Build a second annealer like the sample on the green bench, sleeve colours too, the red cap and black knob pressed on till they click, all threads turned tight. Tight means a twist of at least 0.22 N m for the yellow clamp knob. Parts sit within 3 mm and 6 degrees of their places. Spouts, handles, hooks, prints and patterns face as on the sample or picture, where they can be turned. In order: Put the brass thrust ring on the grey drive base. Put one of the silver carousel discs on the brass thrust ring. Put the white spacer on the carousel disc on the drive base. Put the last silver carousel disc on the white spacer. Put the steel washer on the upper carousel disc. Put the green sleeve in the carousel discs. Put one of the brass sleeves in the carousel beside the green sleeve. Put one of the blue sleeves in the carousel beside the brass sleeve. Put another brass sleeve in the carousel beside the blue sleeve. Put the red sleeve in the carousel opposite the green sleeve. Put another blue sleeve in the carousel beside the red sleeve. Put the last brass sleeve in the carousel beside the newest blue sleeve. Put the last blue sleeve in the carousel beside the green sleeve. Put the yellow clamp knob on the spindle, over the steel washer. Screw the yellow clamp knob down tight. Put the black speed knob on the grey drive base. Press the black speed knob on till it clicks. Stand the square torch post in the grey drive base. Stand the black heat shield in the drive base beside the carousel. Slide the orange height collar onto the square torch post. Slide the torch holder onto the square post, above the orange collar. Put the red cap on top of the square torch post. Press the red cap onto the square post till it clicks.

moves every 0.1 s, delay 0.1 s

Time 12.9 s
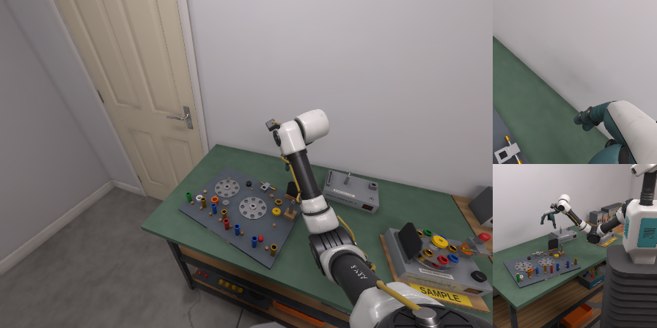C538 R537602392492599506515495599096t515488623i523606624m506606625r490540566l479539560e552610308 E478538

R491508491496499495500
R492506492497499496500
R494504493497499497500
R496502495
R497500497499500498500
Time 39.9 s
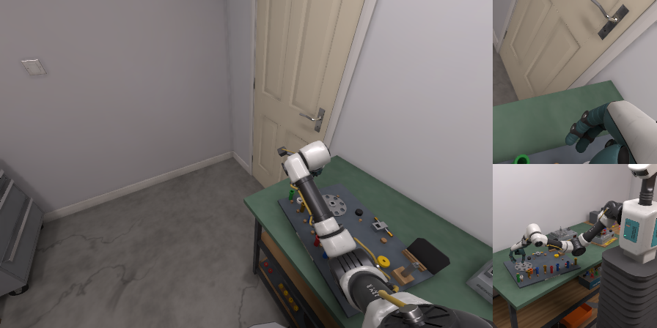C538 R558628390500600500541500591036t515522624i524572626m506572625r490540566l479539559e562617297 E478538

hold
R501504498
R503511497500501500500
R504520497
R502523498
R500527498
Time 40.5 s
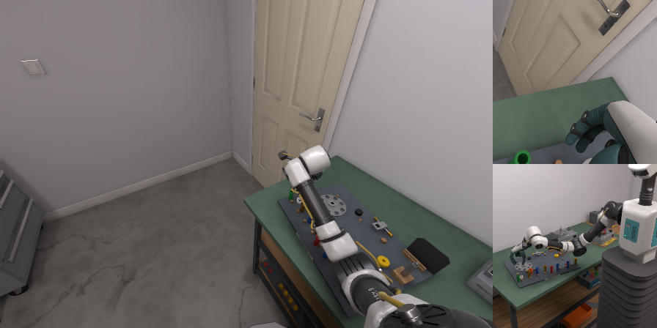C538 R559634389500600500542500591036t515522624i524572626m506572625r490540566l479539559e563618295 E478538

R499527499
R499527499
R499526499
R499527499
R500526499
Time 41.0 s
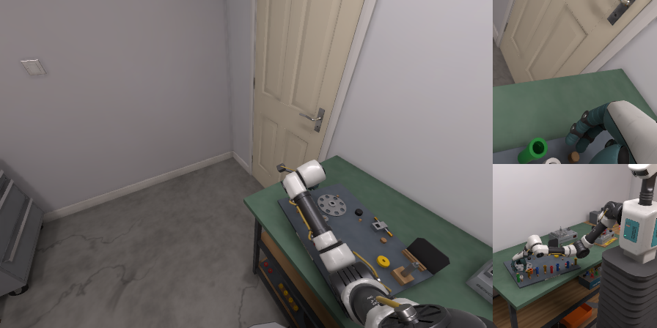C538 R559647389500600500542500591036t515522624i524572626m506572625r490540566l479539559e562621291 E478538

R500523499
R500518499
R499510499
hold
hold
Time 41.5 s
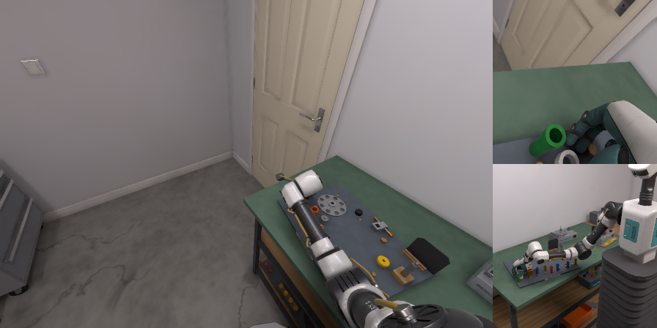C538 R559657389500600500542500591036t515522624i524572626m506572625r490540566l479539559e560623288 E478538

hold
Rt500505500i500494500m500495500
hold
Rt500505500i500494500m500495500
Rt500505500i500494500m500495500
Rt500505500i500494500m500495500
Rt500499500i500499500m500495500
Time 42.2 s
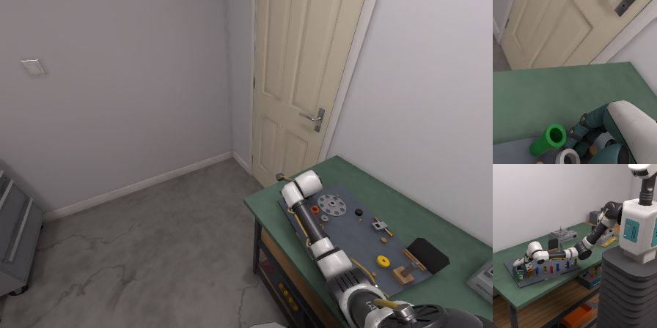C538 R559657389500600500542500591024t515527625i524565626m506566625r490540566l479539559e560623288 E478538

Rt501504499i499497499m500499499
Rt501511497i499495498m500497498r500501499l500501499
Rt502516496i499493498m500496498r500500497l501500497
Rt501512497i499494498m500496499l501500497
Rr500500497l501500497
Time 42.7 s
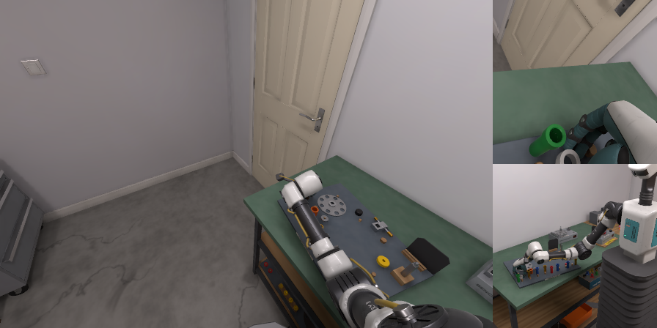C538 R559657389500600500542500591021t515528624i524564626m506564625r490540564l479539558e560623288 E478538

Rt501511497i499493498m500496498r500500497l501500497
R499495499m500495498r500500497
R499489498t501512497r500500497l500500498
R499479500r500501497l500500498
R498467503500499500500t502512497i498493498
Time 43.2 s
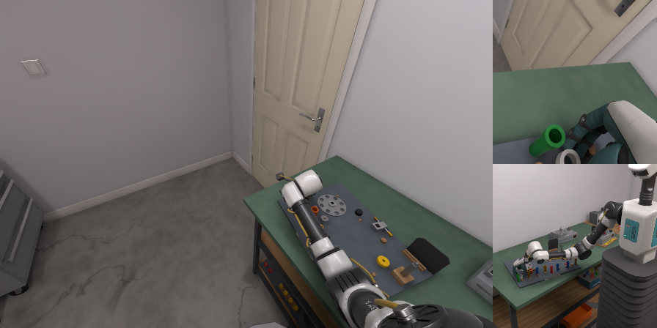C538 R559656389500600500542500591021t515528624i525564626m506564625r490540560l480539554e560623288 E478538

R496459511500496500500t502513497l500501498
R493455522500493500500r499501499
R490458532500490500500i499492498r499501499
R487460538500488500500l500501499
R486465539500487500500t502514497m500494498r500501499
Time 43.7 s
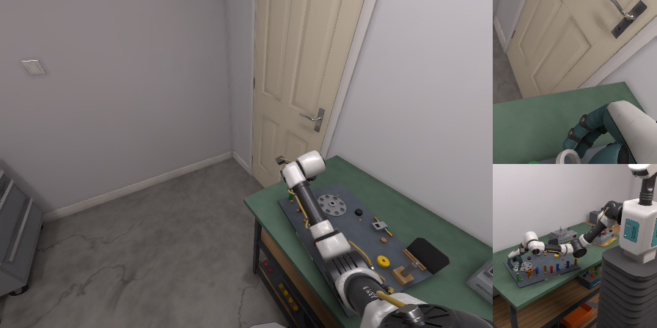C538 R557638397500600500535500594021t515528624i524564626m506564625r490541557l479540552e559617298 E478538

R488468537500488500500
R491474529500491500500t502515496r500502499l500501500
R493480520501493500500
R495488510
hold
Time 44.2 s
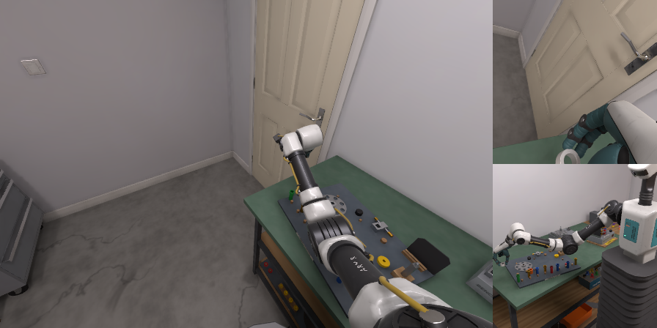C538 R552626412500600500518501598021t515528625i525564626m506564625r490543556l478542551e550605313 E478538

hold
hold
hold
B499499494
B497496484
B494493472
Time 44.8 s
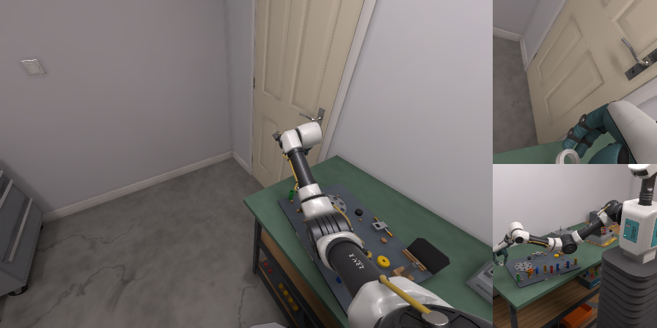C538 R552625414500600500517500599021t515528624i525564626m506564625r490543556l478542551e550604314 E478538

R502498498 B492489460
B489487449
B487485440
B485483433
B485482426
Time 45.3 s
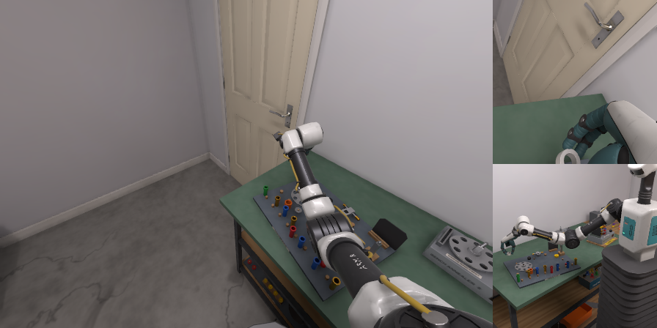C538 R552625414500600500517500598021t515528624i525564626m506564625r490543556l478542551e553604312 E478538

B484481421
B483480418
B482480418
B482480418
B482480419
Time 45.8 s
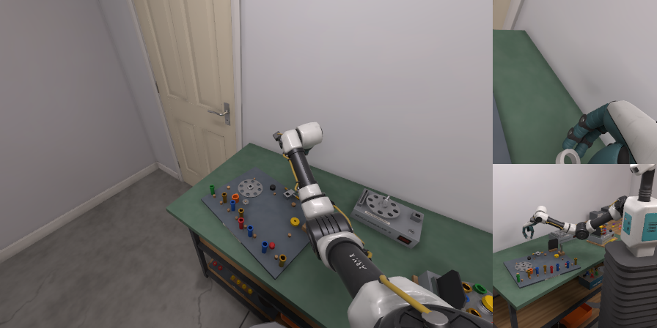C538 R552625414500600500517500598021t515528624i525564626m506564625r490543556l478542551e550604314 E478538

B484481424
B485483431
B487485438
B489487447
B491489456
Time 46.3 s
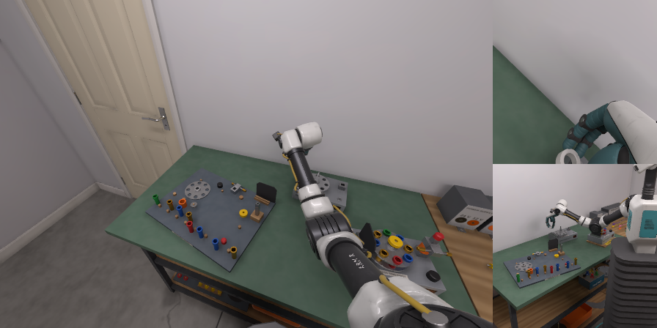C538 R551625414499600500517500598021t515528624i525564626m506564625r490543556l478542551e549604314 E478538

B493492468
B496495480
hold
hold
hold
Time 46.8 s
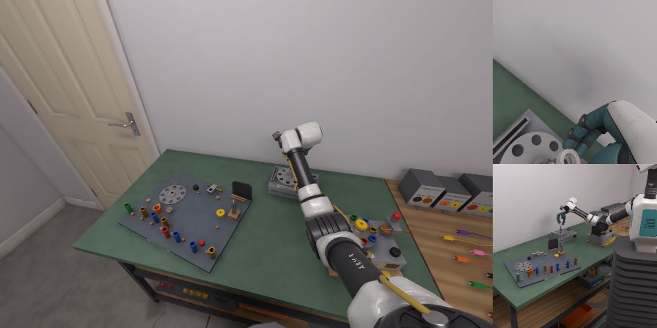C538 R551624414499600500517500598021t515528624i525564626m506564625r490543556l478542551e548604315 E478538

hold
hold
hold
hold
hold
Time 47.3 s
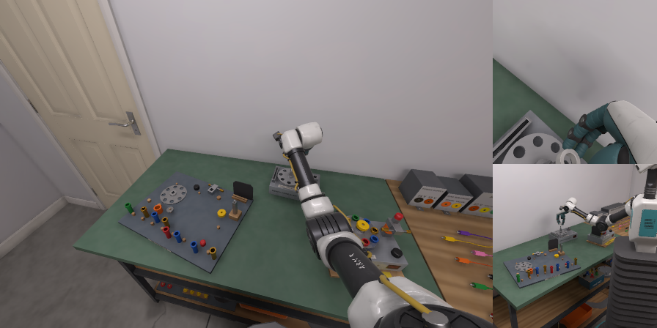C538 R552625414500600500517500598021t515528624i525564626m506564625r490543556l478542551e550604314 E478538

hold
R498503499501499500500
R497508500
R497514500
R498515499501500500500
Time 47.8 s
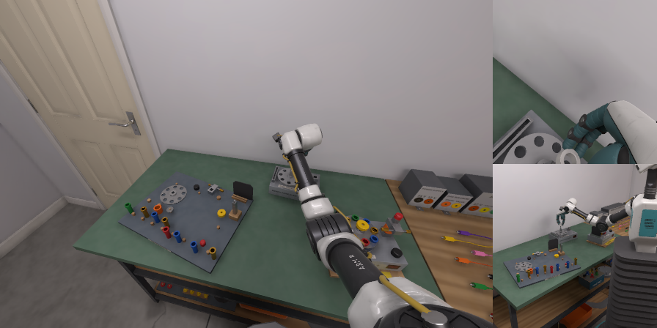C538 R551626414500600501516499599021t515528624i525564626m506564625r490543556l478542551e550605314 E478538

R499515498t503514496i498491497
R499512498
R499508499
R499506499
R500503499
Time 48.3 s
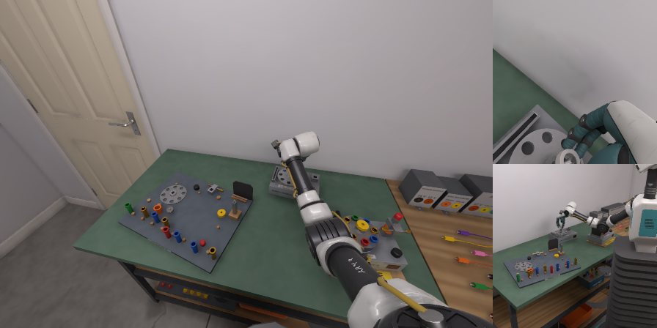C538 R551633414500600502516498599021t516528625i524564626m506564625r490543556l478542551e549607312 E478538

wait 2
R499498498
hold
R499500498
R499502499
R499506499
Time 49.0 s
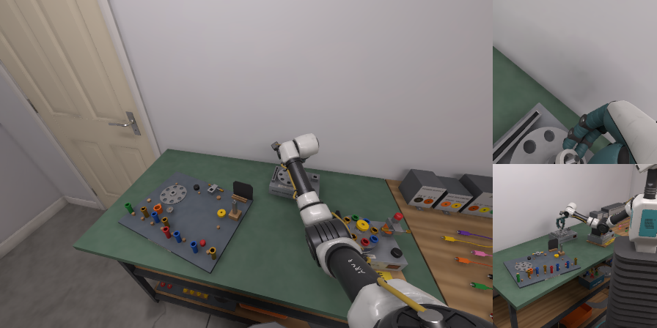C538 R551635414500600502516498599021t516528625i524564626m506564625r490543556l478542551e549607312 E478538

R499509499
R500510498
R500507499
R499503499
hold
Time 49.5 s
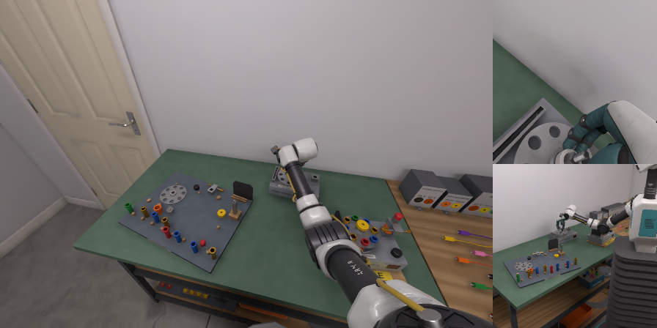C538 R551639414500600502516499599021t516528625i524564626m506564625r490543556l478542551e549608311 E478538

Rt501515496i498492498
hold
hold
R500498498500499500500t501508498i499496499m500497499
Rt501500500i501500500m500499500
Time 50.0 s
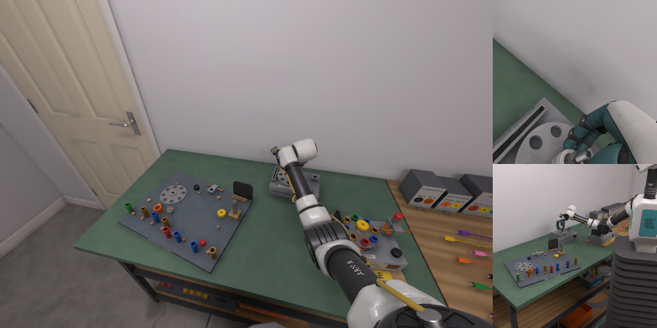C538 R551640415500600502516498599021t515528624i524564626m506564625r490543556l478542551e549608311 E478538

Rt500498500i500502500m500502500
R499497499t500496500i500504500m500504500
R499493499t500493500i499508500m500508500r500499502l500499501
R499486499500501500500m500507500r500500504l500500503
R500474499t500497500m500504500r500499504l500499503
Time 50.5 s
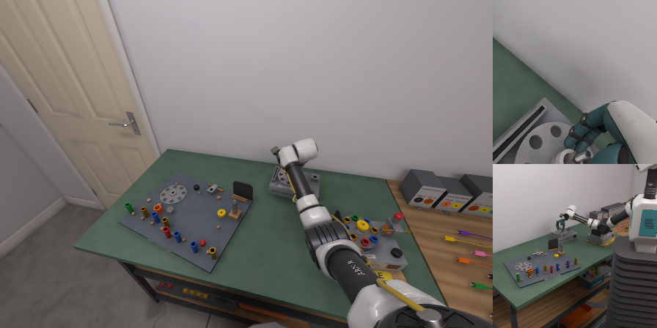C538 R551639414500600502516499599028t515525625i524567626m506567625r490543556l478542551e549608311 E478538

R499463498500500500500t500498500i500503500m500503500r500497504l501498506
R494457498500497500500r500497504
R486461497500495500500r500499504l500500503
R477486497499491500500r500501503l500500502
R470515496499488500500r500500502
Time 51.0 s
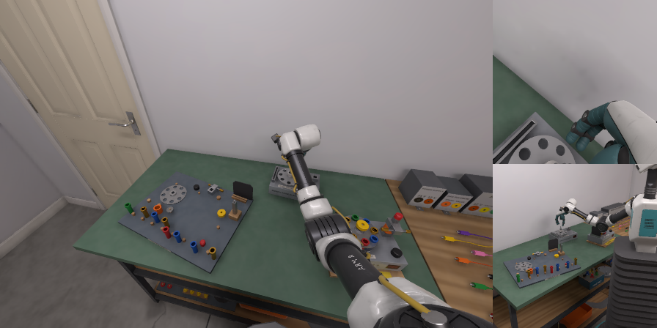C538 R550626414499600502514499599040t515519625i524575626m506574626r490540563l478539558e549604314 E478538

R470534496499488499500r500500502
R475534496500490499500
R482525496500493500500
R488516497500495500500
R494506498
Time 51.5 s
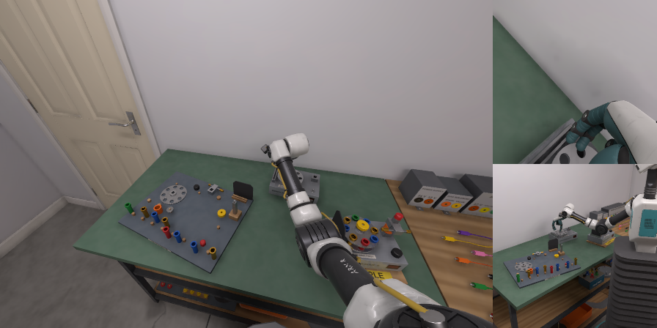C538 R537636413500600500497500600041t515519625i524575626m506574626r490540566l478539559e543608311 E478538

R497501499500499500500
hold
hold
hold
B500500503
R500498498 B500500512
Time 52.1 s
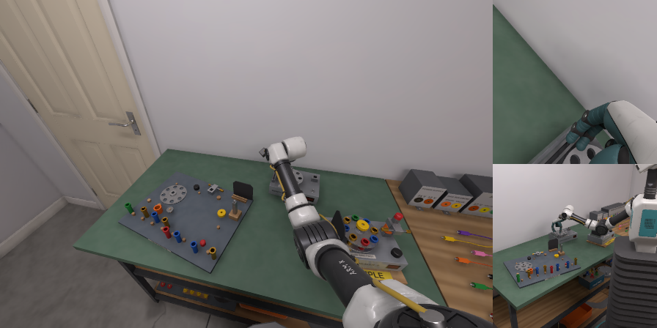C538 R536638413500600500494500600041t515519625i524575626m506574626r490540566l478539559e542608311 E478538

B500499525
B500499539
B500499551
B500499562
B500499570
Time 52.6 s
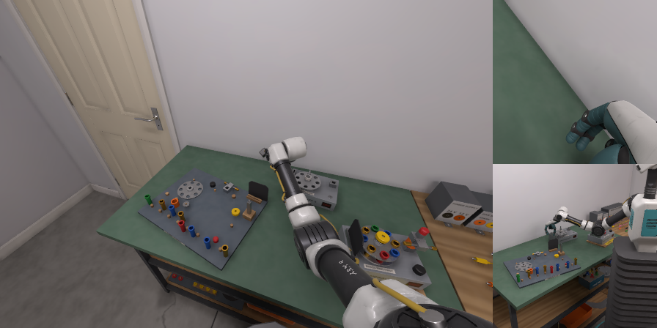C538 R536638413500600500494500600041t515519625i524575626m506574626r490540566l478539559e544608310 E478538

B499498576
B499498580
B500498581
B500499579
B500499575
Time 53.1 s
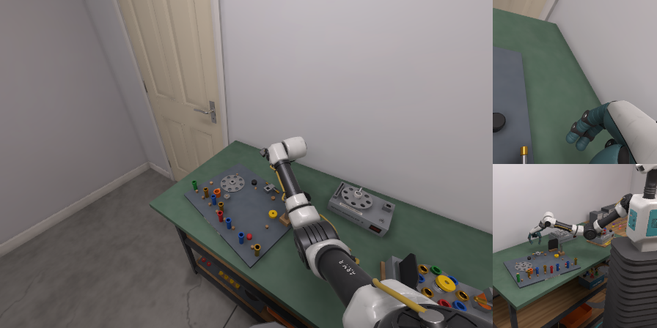C538 R536638413500600500494500600041t515519625i524575626m506574626r490540566l478539559e544608310 E478538

B500499569
B500498559
B499499547
B499499535
B500500521
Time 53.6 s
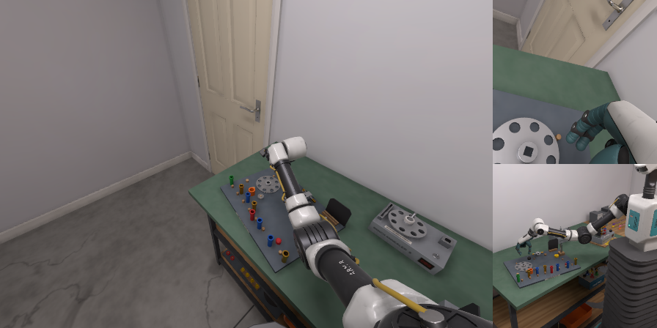C538 R536638413500600500494500600041t515519625i524575626m506574626r490540566l478539559e543608310 E478538

hold
hold
hold
hold
R498504500
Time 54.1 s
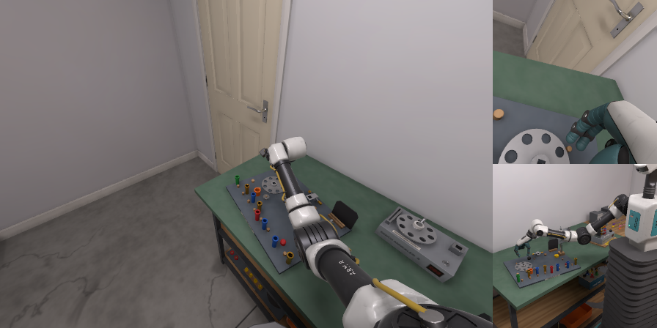C538 R536638413500600500494500600041t515519625i524575626m506574626r490540566l478539559e542608311 E478538

R495511501500499500500
R493521502
R492526503
R495529501
R497527500
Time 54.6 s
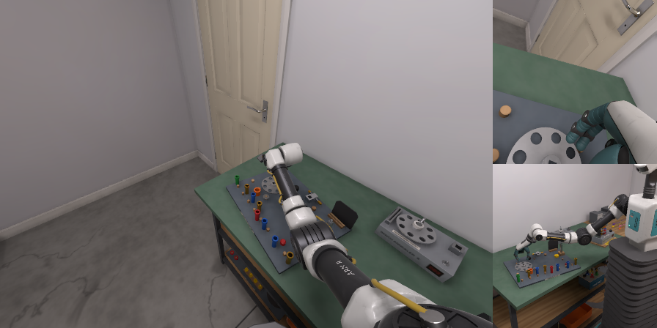C538 R533646414500600500493500600041t515519625i524575626m506574626r490540566l478539559e540609311 E478538

R500522498
R500517498
R500510498
R499503499
hold
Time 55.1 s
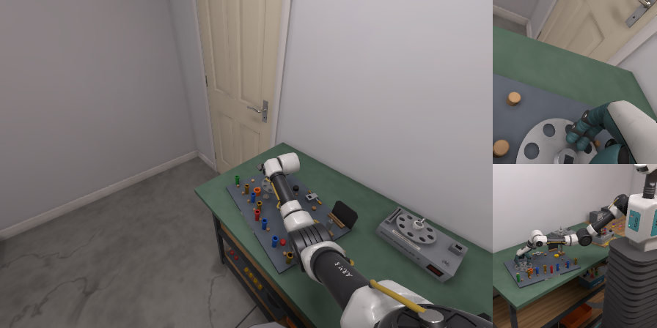C538 R533656415500600500493500600040t515519625i524575626m506574626r490540566l478539559e539610310 E478538

hold
Rt500506500i500493500m500495500
hold
Ri500493500m500494500
Rt500501500i500492500m500494500
Ri500492500m500494500
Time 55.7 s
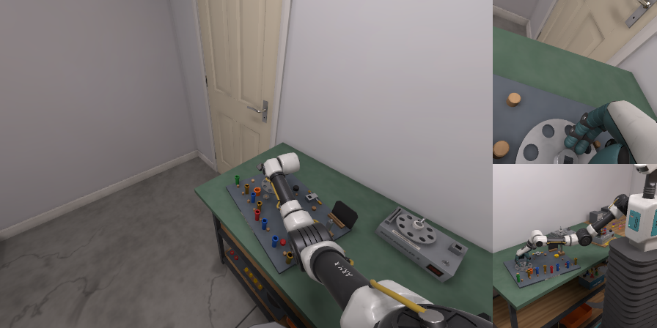C538 R533655415500600500494500600031t515524625i524569626m506569626r490540566l478539559e539609311 E478538

Ri500492499m500494500
Ri500491499m500494500
Ri499497499m500494500
Rt500502499m500494499
Rt500508499i499495499m500498499l501500500
Rt501515497i499491498m499496498r500500498l501500498
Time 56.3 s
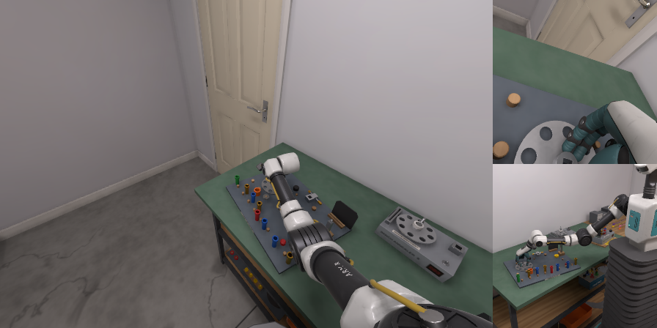C538 R533655415500600500493500600025t515521625i524562626m507560626r490540566l478539559e539609310 E478538

Rt502521495i498489496m499493496r500500497
Rt502522495i498488496m499492496l501500497
Rt502521495r500500497
R500497498m500493497r500500497l501500498
R500493498t502520495r500500497l500500498
R499485499
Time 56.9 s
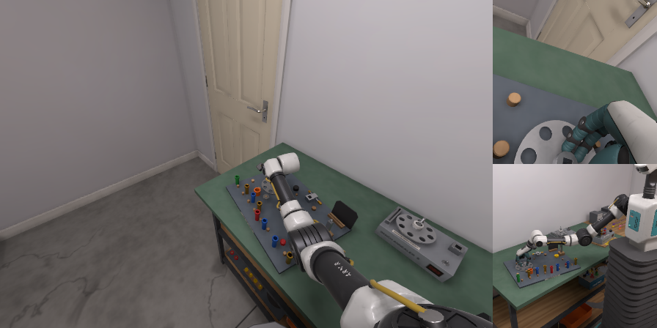C538 R533655415500600500494500600022t515523625i525561626m506559625r490540562l479539556e539609310 E478538

R498470500500502500500r500500497l500500498
R496458501500506500500
R494454503500512500500r500501497l500501498
R491458504500517500500
R490462505500519500500
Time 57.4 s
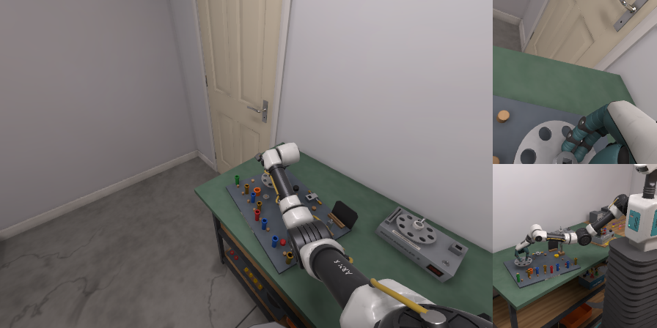C538 R533645415500600500498500600022t515523625i525561626m506559625r490540558l479540553e538608312 E478538

R490463506500520500500r499501499l500501499
R491465506500519500500
R492468505500517499500
R494476502500513499500r500502499
R496483501500509500500
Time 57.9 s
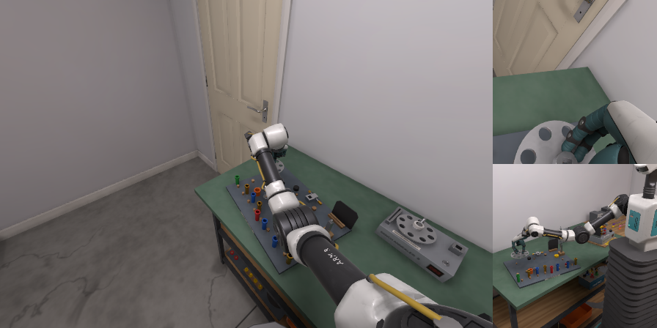C538 R528627418499600500531500595022t515523625i525561626m506559625r490541556l478541551e529599317 E478538

hold
R499495499
hold
hold
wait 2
B500500494
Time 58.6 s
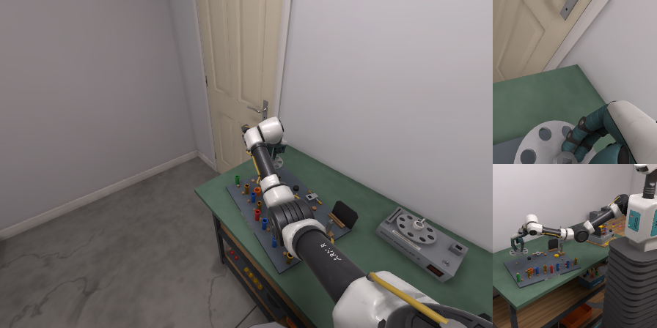C538 R527623419499600500538500592022t515523625i525561626m506559625r490543556l478541551e526597319 E478538

B500500484
B500501471
B500501460
B501501449
B501500439
